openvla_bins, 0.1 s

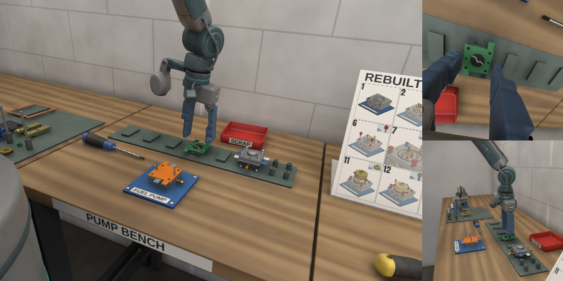R -61 -23 772, -17 87 47, -91 -33 27, 54. Base. Camera 372, 7 -90 -43

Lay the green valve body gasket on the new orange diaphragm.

128 130 129 128 128 128 168 128 128 128
